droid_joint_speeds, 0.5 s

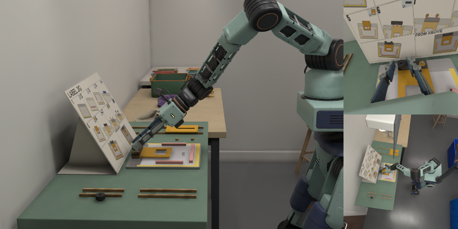R joints -48 62 -49 116 -29 -42 -119, 661 88 61, 75 11 -65, 15 -99 0, 40. Torso joints 418. Base. Camera 424 1607 514, 8 -97 -23, -100 -7 -2

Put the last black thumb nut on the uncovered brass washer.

[-0.02, -0.08, -0.02, 0.03, -0.09, 0.00, -0.01, 0.71, 0.000, 0.000, 0.000, 0.000]
